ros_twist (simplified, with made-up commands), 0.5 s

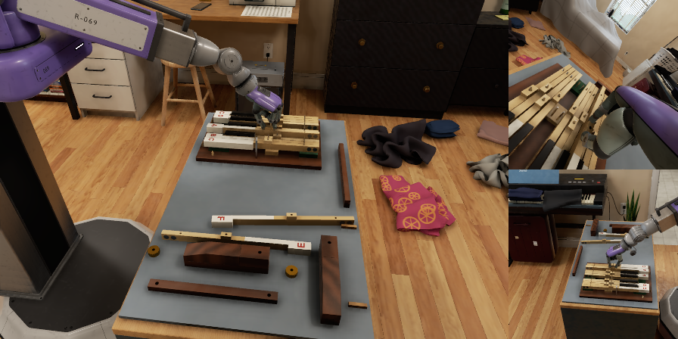R 630 199 92, 3 2 -100, 100 2 3, 3, tips 16 30 122, 16 63 122, 7 33 70, -8 28 64, -17 31 56. Base. Camera 699 -758 663, -9 79 -61, 99 12 0

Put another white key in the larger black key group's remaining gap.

twist: {linear: {x: 0.000, y: -0.001, z: -0.024}, angular: {x: 0.00, y: 0.00, z: 0.00}}
gripper: {position: 0.000}
thumb: {thumb_x: 0.000, thumb_y: -0.006, thumb_z: 0.002}
index: {index_x: 0.000, index_y: 0.007, index_z: 0.003}
middle: {middle_x: 0.000, middle_y: 0.000, middle_z: 0.000}
ring: {ring_x: 0.000, ring_y: 0.000, ring_z: 0.000}
little: {little_x: 0.000, little_y: 0.000, little_z: 0.000}
cmd_vel: {linear: {x: 0.000, y: 0.000}, angular: {z: 0.000}}
